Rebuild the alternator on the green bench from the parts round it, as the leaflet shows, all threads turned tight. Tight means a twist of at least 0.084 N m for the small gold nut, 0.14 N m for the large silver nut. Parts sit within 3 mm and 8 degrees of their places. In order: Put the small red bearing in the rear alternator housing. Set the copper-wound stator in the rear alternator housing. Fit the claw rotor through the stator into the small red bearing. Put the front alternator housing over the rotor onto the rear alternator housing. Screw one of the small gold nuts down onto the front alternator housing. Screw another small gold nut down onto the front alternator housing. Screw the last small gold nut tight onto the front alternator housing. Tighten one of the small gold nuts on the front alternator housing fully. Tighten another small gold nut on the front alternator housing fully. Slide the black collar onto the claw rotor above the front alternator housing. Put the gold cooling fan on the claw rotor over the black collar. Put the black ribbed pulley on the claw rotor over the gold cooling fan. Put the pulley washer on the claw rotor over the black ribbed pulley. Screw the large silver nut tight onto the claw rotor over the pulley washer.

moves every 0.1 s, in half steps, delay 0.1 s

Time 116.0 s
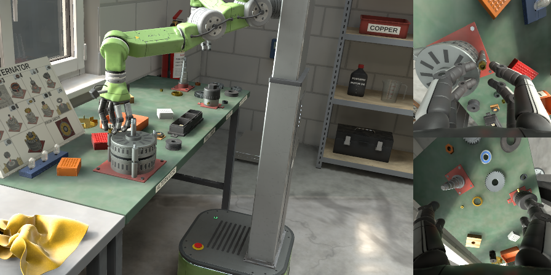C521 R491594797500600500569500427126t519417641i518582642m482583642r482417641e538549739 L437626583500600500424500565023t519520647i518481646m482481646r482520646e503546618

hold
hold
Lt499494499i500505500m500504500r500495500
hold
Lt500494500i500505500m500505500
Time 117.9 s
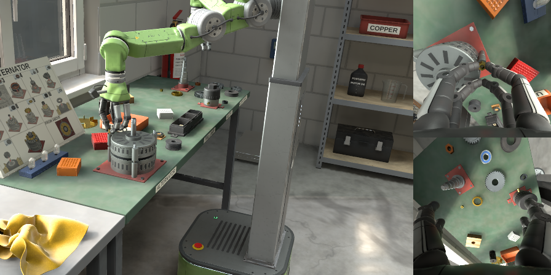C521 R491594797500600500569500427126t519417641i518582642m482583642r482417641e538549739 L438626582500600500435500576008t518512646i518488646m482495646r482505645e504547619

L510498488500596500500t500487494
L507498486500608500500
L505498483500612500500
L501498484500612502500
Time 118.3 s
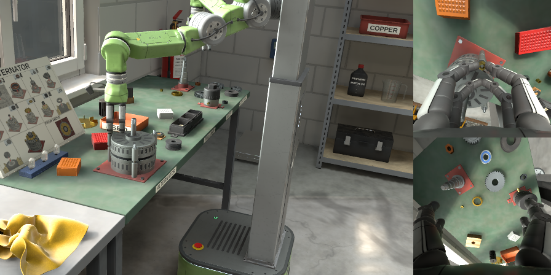C521 R491594797500600500569500427126t519417641i518582642m482583642r482417641e538549739 L439626579500600500507500600008t518512646i518488646m482495646r482505645e504550618

L497498484500614500500
L493498487500612500500
L492498489500612500500
L490498490500614500500
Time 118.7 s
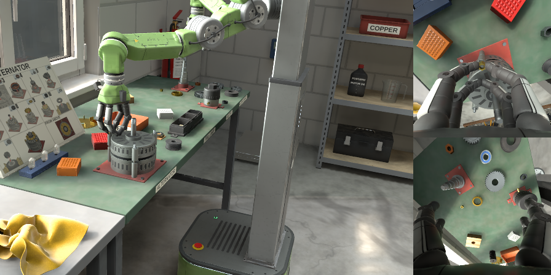C521 R491594797500600500569500427126t519417641i518582642m482583642r482417641e538549739 L437626576500600500580500560007t518511646i518488646m482495646r482505645e502553616

L489498494500614500500
L487498498500612500500
L486498501500612500500
L487498505500614500500
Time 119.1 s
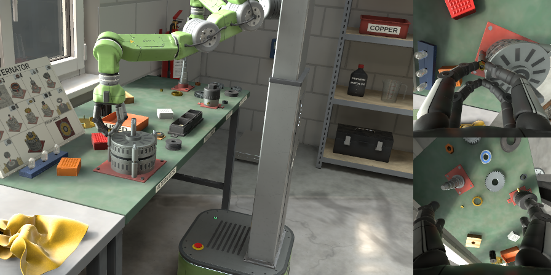C521 R491594797500600500569500427126t519417641i518582642m482583642r482417641e538549739 L433626575501600500598499479007t518511646i518488646m482495646r482505645e499555615

L489498508500612500500
L490498510500612500500
L493498514502614500500
L497498515502612500500
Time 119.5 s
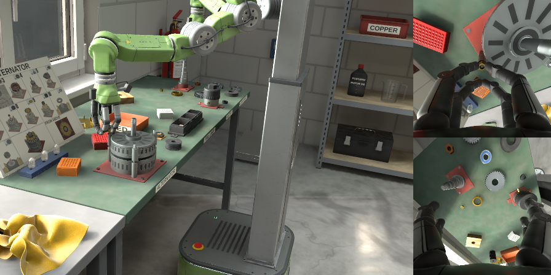C521 R491594797500600500569500427126t519417641i518582642m482583642r482417641e538549739 L431626577501600500548499412007t518511646i518488646m482495646r482505645e497557615

L499498516500612502500
L503498516500612502500
L506498517500614500500
L509498516500614500500
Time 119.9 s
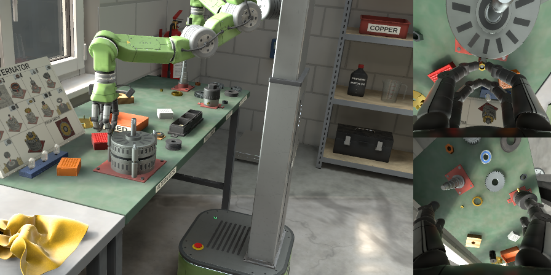C521 R491594797500600500569500427126t519417641i518582642m482583642r482417641e538549739 L430626581500600500464500407007t518511646i518488646m482495646r482505645e499560616

L513498514500612500500
L514500509500602500500
L514498507500584500500
L511498504500556500500
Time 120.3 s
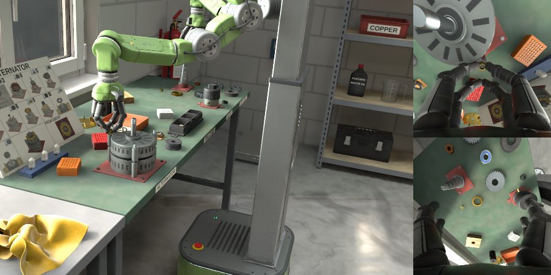C521 R491594797500600500569500427126t519417641i518582642m482583642r482417641e538549739 L432626583500600500410500457008t518512646i518488646m482495646r482505645e501563618

L506500501500524500500
hold
L502498500
hold
Lt500493497i500510496m500509496r500491496
Lt500501500i500501500m500501500r500499500
L502498500500496500500i500499500m500499500r500501500
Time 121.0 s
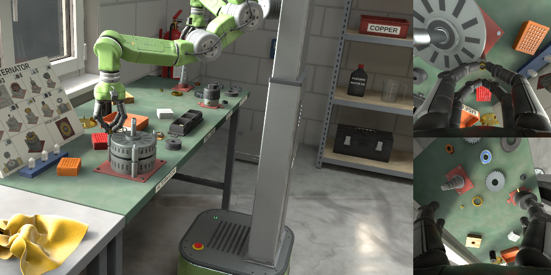C521 R491594797500600500569500427126t519417641i518582642m482583642r482417641e538549739 L433626583500600500406500467008t518512646i518488646m482495646r482506646e502563618

L502498500500494500500t500501500i500498500m500498500r500501500
L498500498500474500500t500501499m500498499r500502499
L495500495500440500500t500502500i500497500m500498500r500502500
L492498491500414500500t500507500i500494500m500489500r500510500
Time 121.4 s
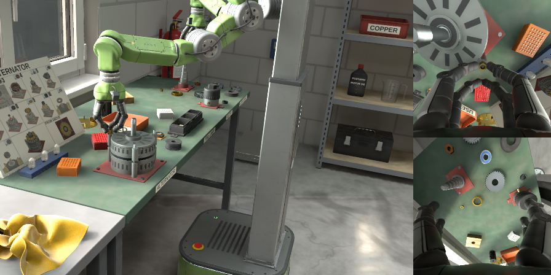C521 R491594797500600500569500427126t519417641i518582642m482583642r482417641e538549739 L432626583500600500412500452013t518515646i518486646m482492646r482508646e501562618

L491498487500400500500t500508500r500510500
L493498485500392500500t500505500i500497500r500509500
L497498484500390500500t500499500m500495500
L499498484498390500500r500503501
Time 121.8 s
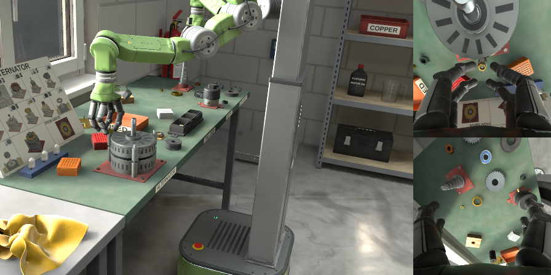C521 R491594797500600500569500427126t519417641i518582642m482583642r482417641e538549739 L430626580500600500471500404025t518522646i518481646m482482646r482518646e498559616

L503500485500390500500
L507498486500388500500i500499501
L509498486500390500500
L512500487500390500500
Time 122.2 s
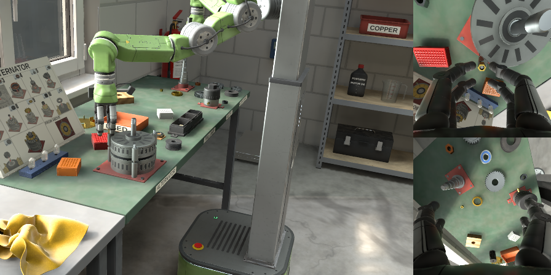C521 R491594797500600500569500427126t519417641i518582642m482583642r482417641e538549739 L431626577500600500552500415023t518519646i518480646m482481646r482520647e498556615

L514498491500390500500
L517498494500390500500
L518500496500390500500
L518500498500390500500
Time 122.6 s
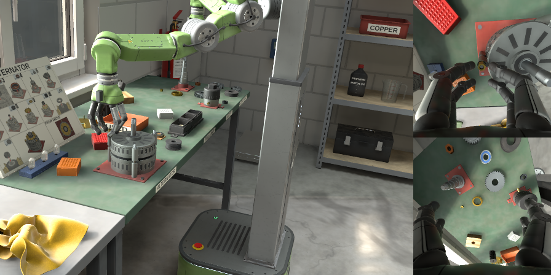C521 R491594797500600500569500427126t519417641i518582642m482583642r482417641e538549739 L434626575501600500598500482023t518519646i518480647m482481646r482520647e499553615

L517498503500390500500
L516498507500390500500
L515498511500390500500
L513500512500390500500
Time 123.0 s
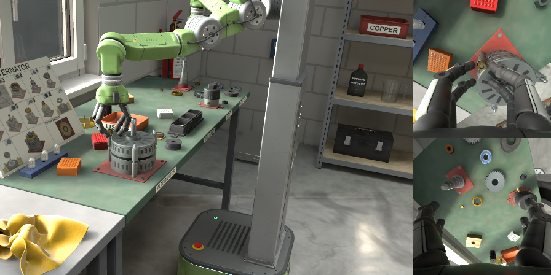C521 R491594797500600500569500427126t519417641i518582642m482583642r482417641e538549739 L437626576500600501579500561023t518519646i518480647m482481646r482520647e502551616

L509500513500390500500e510502508
L507498515500390500500e510506508
Re500498500 L503498516500390500500e508508509
L499498516500390500500e503504505
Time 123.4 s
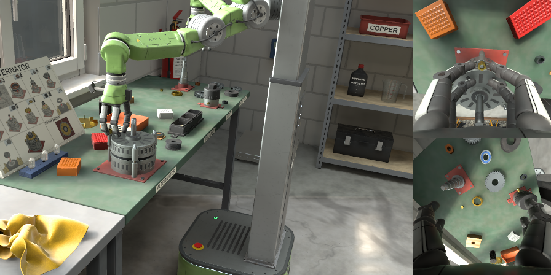C521 R491594797500600500569500427126t519417641i518582642m482583642r482417641e538549739 L438626579500600500507500600023t518519646i518480647m482481646r482520647e504551618

L499502516502390500500e501502504
Re500498500 L494498511500398500500e498506502
L494498509500418500500
L495498505500444500500
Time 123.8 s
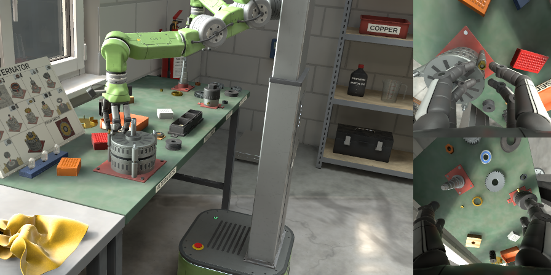C521 R491595797500600500569500427126t519417641i518582642m482583642r482417641e538549739 L438626582500600500435500576023t518519646i518480647m482481646r482520647e504552619

hold
L502500500500494500500
hold
hold
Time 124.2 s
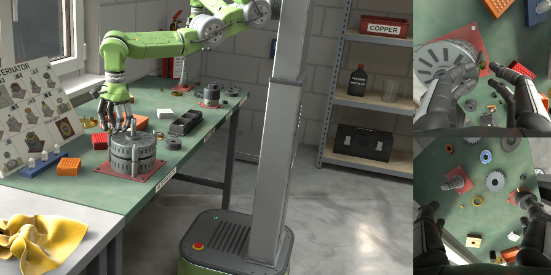C521 R491594797500600500569500427126t519417641i518582642m482583642r482417641e538549739 L437626583500600500422500563023t518519646i518480647m482481646r482520647e504551619

Lt500496500i500506499m500504500r500495500
hold
Lt500496500i500506500r500495500
Lt500496500i500505500m500504500r500495500
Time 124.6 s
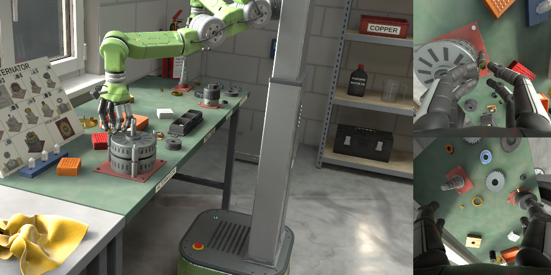C521 R491594797500600500569500427126t519417641i518582642m482583642r482417641e538549739 L437626583500600500422500563014t518515646i518485646m482484646r482515647e504551619

Lt500496500i500504500m500504500r500495500
Lt500496500i500505500r500495500
Lt500501500i500501500m500504501r500495500
Lm500504501r500495500
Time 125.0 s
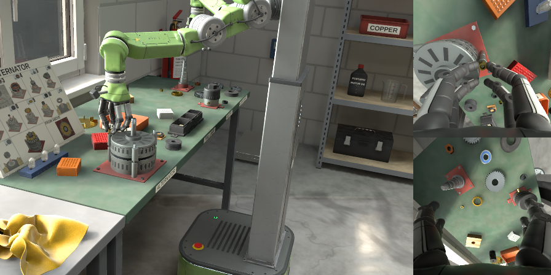C521 R491594797500600500569500427126t519417641i518582642m482583642r482417641e538549739 L437626583500600500422500563010t518513647i518487647m482488646r482510647e504551619

Li500500499m500504500r500495500
Lm500506500r500495500
Lt500499500i500502500m500504500r500499500
Lt500494498i500509497m500508497r500493497
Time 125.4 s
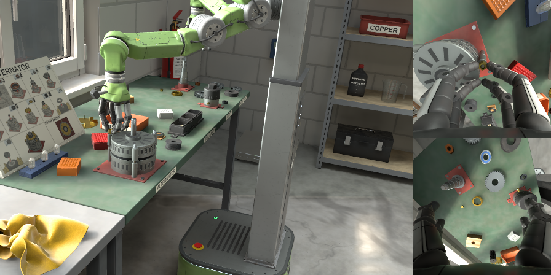C521 R491594797500600500569500427126t519417641i518582642m482583642r482417641e538549739 L437626583500600500422500563012t518515647i518487647m482492647r482506647e504551619

Lt500489496i500517493m500514492r500486492
Lt500486494i500521490m500519489r500481489
L502498498500516500500m500517490
L505498495500544500500t500487494i500521490m500518490r500481490
L509498492500572502500
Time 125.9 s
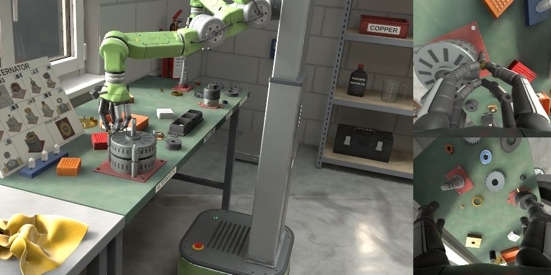C521 R491594797500600500569500427126t519417641i518582642m482583642r482417641e538549739 L437626582500600500429500570008t518512646i518489646m482494646r482505646e504552619

L508498488500594502500m500518491
L505498487500608500500
L503498485500614500500
L499498486500614500500
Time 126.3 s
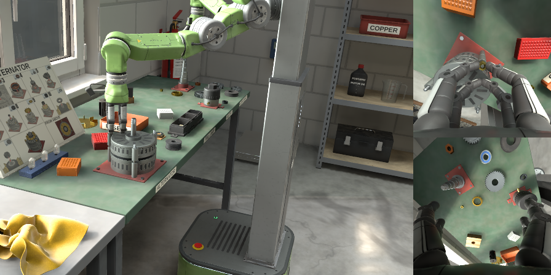C521 R491594797500600500569500427126t519417641i518582642m482583642r482417641e538549739 L439626580500600500493500600007t518512646i518488647m482494646r482505646e504554618

L497498486500612500500
L493498487500612502500
L492498489500612502500
L490498492500614500500
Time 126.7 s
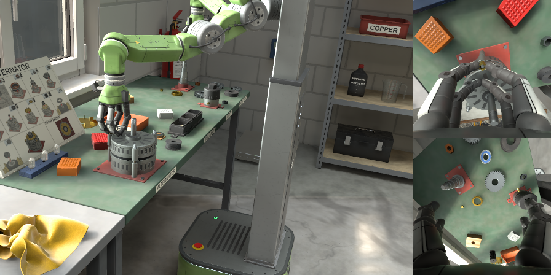C521 R491594797500600500569500427126t519417641i518582642m482583642r482417641e538549739 L437626576500600500571500570007t518512646i518489646m482494646r482505646e502557616

L487498496500614500500
L488498500500614500500
L488498502500612500500
L487498507500612500500
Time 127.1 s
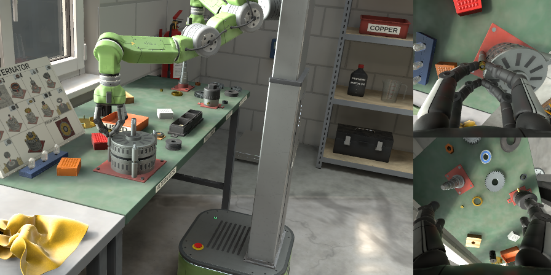C521 R491594797500600500569500427126t519417641i518582642m482583642r482417641e538549739 L434626575500600500600500492007t518512646i518488647m482494646r482505646e499559615

L490498510500614500500
L492498512500614500500
L493498514500612500500
L497498515500612500500
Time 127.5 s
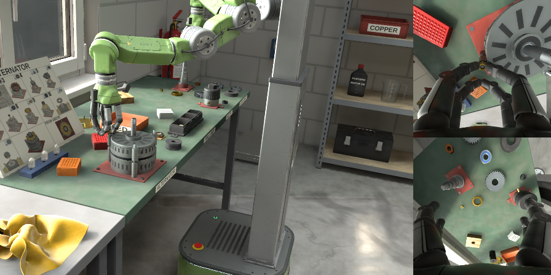C521 R491594797500600500569500427126t519417641i518582642m482583642r482417641e538549739 L431626577500600500559500419007t518512646i518489646m482494646r482505646e498561615

L501498516500614500500
L504498518500614500500
L507498517500612500500
L509498514500612500500
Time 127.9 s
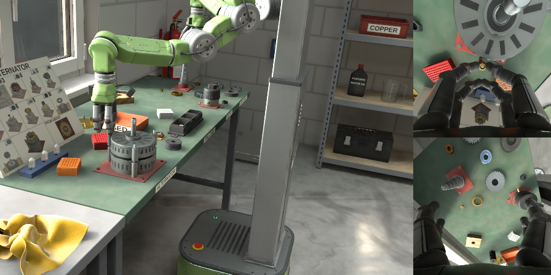C521 R491594797500600500569500427126t519417641i518582642m482583642r482417641e538549739 L430626580500600500477500403007t518512646i518489646m482494646r482505646e499564617

L513498514500612500500
L515498511498604500500
L511498506498584500500
L509498502500556498500
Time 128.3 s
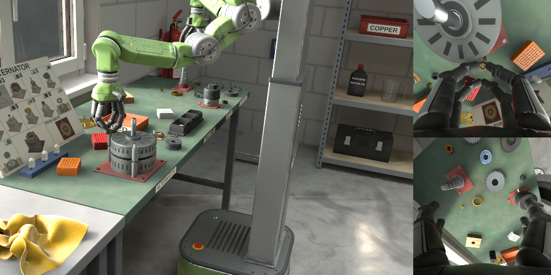C521 R491594797500600500569500427126t519417641i518582642m482583642r482417641e538549739 L432627583499600500414499448007t518512646i518489646m482494646r482505646e502567618

L506498501500526498500
L502498500500506500500
hold
hold
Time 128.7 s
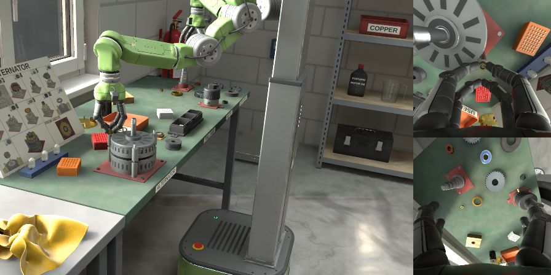C521 R491594797500600500569500427126t519417641i518582642m482583642r482417641e538549739 L433627583500600500407500464007t518512646i518489646m482494646r482505646e502567618

Lt500493498i500511496m500509496r500490496
L502498498500498500500t500499500i500501500m500501500r500499500
L502498498500494500500t500501500i500499500m500499500r500501500
L500498498500486500500t500502500i500499500m500499500r500501500
L497500496500460500500t500502499i500498499m500498499r500502499
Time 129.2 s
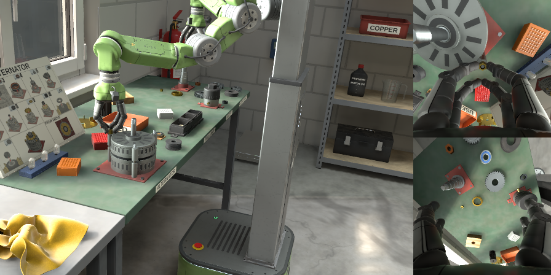C521 R491595797500600500569500427126t519417641i518582642m482583642r482417641e538549739 L433626583500600500409500459011t518514647i518487647m482492646r482506647e501567618

L494500493500430500500t500502499i500498499m500498499r500502499
L492500491500410500500t500506500i500493500m500490500r500511500
L492498489500400500500t500506500i500494500r500512500
L495498487500396500500t500504501m500491501r500510501
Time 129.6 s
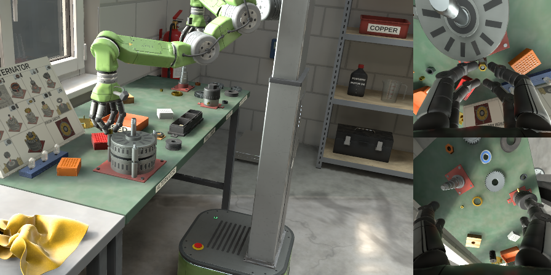C521 R491594797500600500569500427126t519417641i518582642m482583642r482417641e538549739 L431626581500600500451500413022t518520646i518482647m482485646r482514646e499564617

L499498486500396500500t500499500
L501498485498394500500t500498500
L503498485498394500500t500499500
L507500486500396500500
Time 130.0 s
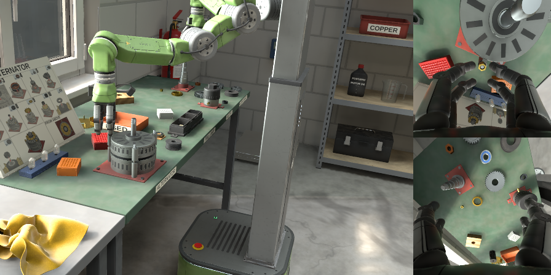C521 R491594797500600500569500427126t519417641i518582642m482583642r482417641e538549739 L430626578501600499529499404023t518519647i518480646m482481646r482519647e498561615

L510500488500396500500
L512498489500396500500
L514498491500396502500
L515500495500394500500
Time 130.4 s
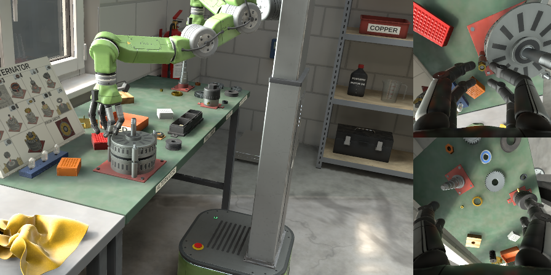C521 R491594797500600500569500427126t519417641i518582642m482583642r482417641e538549739 L433626576500600500589500454023t518520647i518480646m482481646r482519647e499558615

L516500497500394500500
L516498499500396500500
L519498502500396500500r500501500
L515498505500396500500
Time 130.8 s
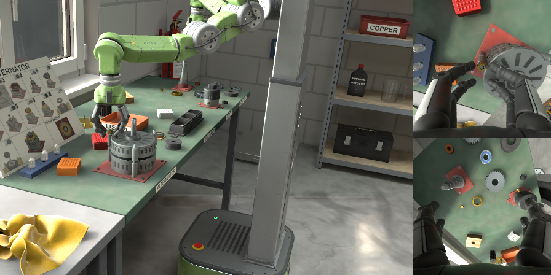C521 R491594797500600500569500427126t519417641i518582642m482583642r482417641e538549739 L436626575500600500595499531023t518520647i518480646m482481647r482519647e501556616

L514498507500394500500
L512500510500396500500
L511500512500398500500
L507498513500412500500
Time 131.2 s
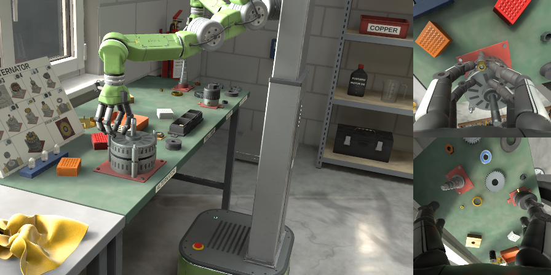C521 R491594797500600500569500427126t519417641i518582642m482583642r482417641e538549739 L438626578500600500544499590023t518520647i518480646m482481646r482520647e503553617

L504498509500432500500
L503500505500464500500
L502500502500488500500
hold
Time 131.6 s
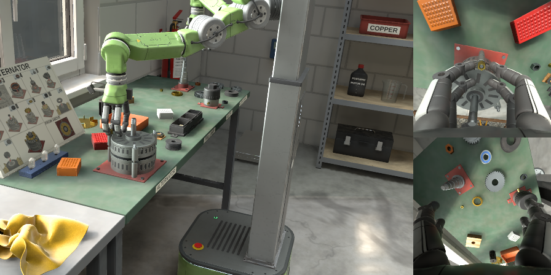C521 R491594797500600500569500427126t519417641i518582642m482583642r482417641e538549739 L439626579500600500513500599023t518520647i518480646m482481646r482520647e504552618

hold
Lt500497500i500502500m500503500r500497500
Lt500495500i500505500m500505500r500495500
Lt500495500
Lt500495500i500505500m500505500r500495500
Lt500495500i500505500m500505500r500495500
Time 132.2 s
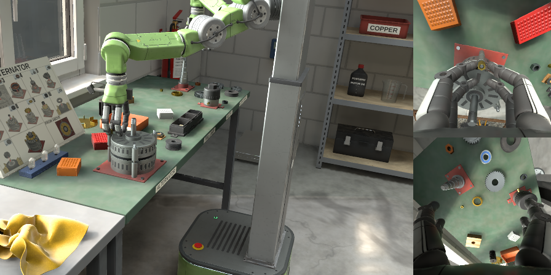C521 R491594797500600500569500427126t519417641i518582642m482583642r482417641e538549739 L439626579500600500513500599015t518515647i518484646m482485647r482515647e504552618

Lt500495500i500505500m500505500r500495500
Lt500497500i500499500m500505500r500495500
Lt500500499i500499500m500505500r500495500
Lm500505500r500495500
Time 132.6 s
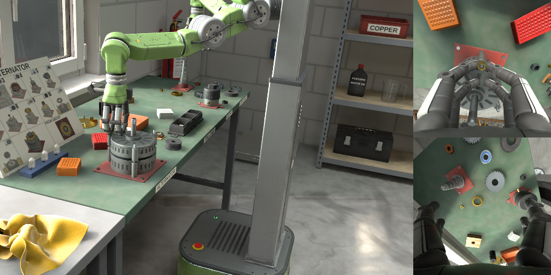C521 R491594797500600500569500427126t519417641i518582642m482583642r482417641e538549739 L439626579500600500513500599011t518512647i518485647m482490647r482510647e504552618

Lm500505500r500495500
Lt500493498i500509497m500506497r500494497
Lt500488496i500516493m500513493r500487493
L502500498500506500500t500485494i500521490m500518489r500482489
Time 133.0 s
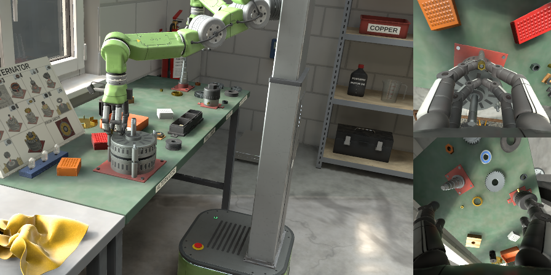C521 R491594797500600500569500427126t519417641i518582642m482583642r482417641e538549739 L439626579500600500513500599009t518511646i518486647m482494646r482506646e504552618

L501498494500528500500
L498498490500556502500t500486494i500520491r500483491
L496498489500584502500
L493498487498602500500m500516491
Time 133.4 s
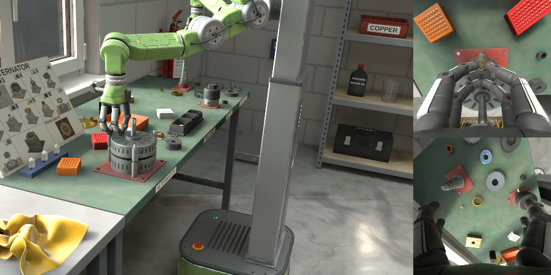C521 R491594797500600500569500427126t519417641i518582642m482583642r482417641e538549739 L438626577500600501551499586007t518510646i518487646m482495645r482505645e503553617

L491498487500608500500
L488498490500612500500
L486498493500612502500
L487498496500610502500
